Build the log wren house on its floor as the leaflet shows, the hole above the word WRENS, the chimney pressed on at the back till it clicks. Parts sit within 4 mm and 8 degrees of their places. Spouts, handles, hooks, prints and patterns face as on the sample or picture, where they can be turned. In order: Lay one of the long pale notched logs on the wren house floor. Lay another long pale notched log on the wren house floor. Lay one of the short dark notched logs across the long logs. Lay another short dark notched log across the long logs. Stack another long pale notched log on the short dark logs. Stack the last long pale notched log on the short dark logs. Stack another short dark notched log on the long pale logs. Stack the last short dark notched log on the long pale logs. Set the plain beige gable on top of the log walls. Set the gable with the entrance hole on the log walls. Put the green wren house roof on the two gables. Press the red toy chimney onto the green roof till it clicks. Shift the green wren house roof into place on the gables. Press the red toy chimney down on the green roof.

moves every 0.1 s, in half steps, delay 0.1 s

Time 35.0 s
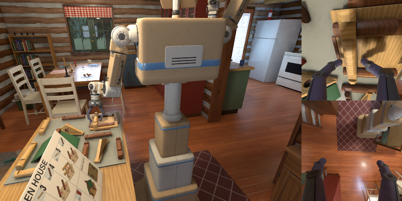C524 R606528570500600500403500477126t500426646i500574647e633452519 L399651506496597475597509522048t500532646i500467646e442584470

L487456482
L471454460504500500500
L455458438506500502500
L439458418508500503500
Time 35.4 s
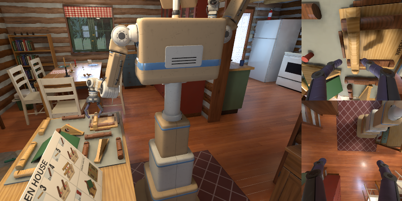C524 R606528570500600500403500477126t500426646i500574647e633452519 L395641500496597477597509522048t500533646i500468646e440583462

L431458411506502502500
L427458406505502503500
L426460405505500503500
L426462405505500503500
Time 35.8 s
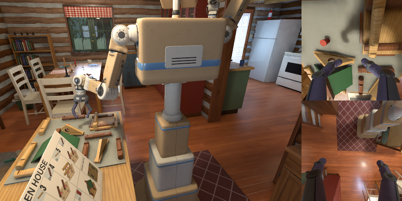C524 R606528570500600500403500477126t500426646i500574647e633452519 L383633485494598481597510521048t500533646i500468646e440582457

L426462408505500503500
L425460406505500503500
L423460405505500503500
L423460405503500502500
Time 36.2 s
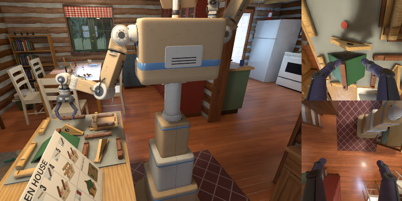C524 R606528570500600500403500477126t500426646i500574647e633452519 L368625466493599486597510522048t500533646i500468646e435581456

L425462406503500502500
L426462408505500503500
L427462406504500505500
L427458406504500505500
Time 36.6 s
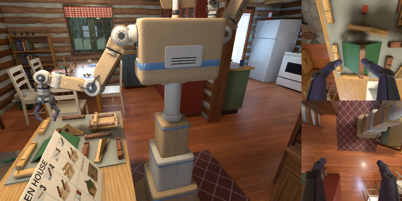C524 R606528570500600500403500477126t500426646i500574647e633452519 L352617447492599490597510522048t500533646i500468646e422574456

L432460409505500503500
L439464418507500504500
L449472432505500503500
L464482453502500504500
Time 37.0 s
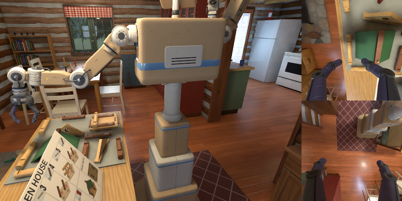C524 R605528570500600500403500477126t500426646i500574647e633452519 L338609429490599495597511523048t500533646i500468646e408560452

L478492472501500503500
L493500486
L497500493
hold
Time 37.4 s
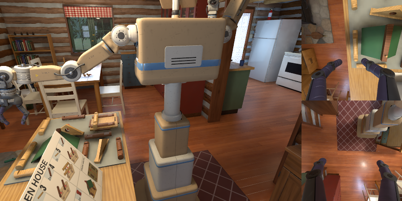C524 R606528570500600500403500477126t500426646i500574647e633452520 L332607422489599497597512523048t500533646i500468646e402552449

hold
hold
hold
L506500499
hold
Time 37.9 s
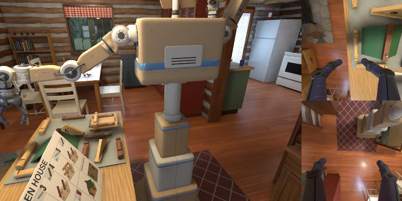C524 R606528570500600500403500477126t500426646i500574647e633452520 L332607422488599497597512523048t500533646i500468646e402551448

L506500499
hold
hold
hold
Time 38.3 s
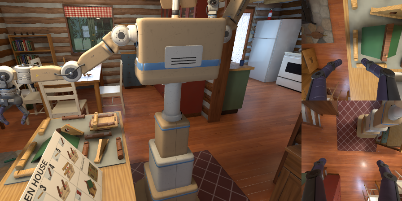C524 R606528570500600500403500477126t500426646i500574647e633452520 L333607422488599497597512523048t500533646i500468646e403552449

R504506498 L501504498
R504514498e495508497 L501512498e498508499
R504528498e495522497 L503526499e498524499
R502540497e495536497 L504538498e498536499
R502550497e498542499 L503548499e498540499
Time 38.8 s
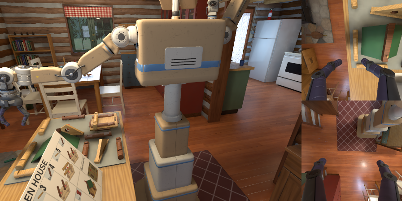C524 R606531570500600500403500477126t500426646i500574647e633455520 L333609422488599497597512523048t500533646i500468646e402554449

R504558498e502544501 L501556498e498542499
R503552499e500542500 L501552498e498540499
R504546498e497540498 L502544497e498540499
R504544498e496540495 L502542497e498540499
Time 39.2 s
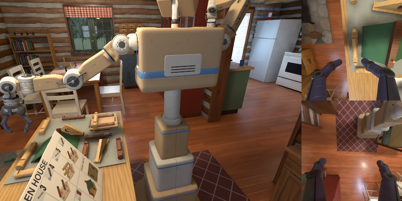C524 R606541570500600500403500477126t500426646i500574647e634464520 L333620422489599497597512523048t500533646i500468646e402563449

R504546498e495540497 L504544498e498542499
R501544498e495538497 L503542499e498542499
R501544498e495540497 L503542499e498542499
R504544498e495540497 L501542498e498542499
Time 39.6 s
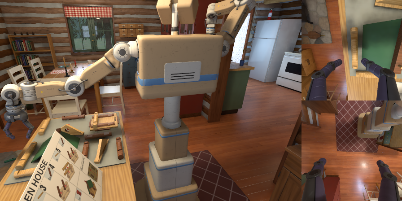C524 R606550570500600500403500477126t500426646i500574647e634473520 L333628422488599497597512523048t500533646i500468646e403572449

R504546498e498540496 L501544498e498540499
R504544498e495538497 L501542498e498540499
R502546497e495540497 L503544499e498542499
R504546498e495540497 L503542499e498542499
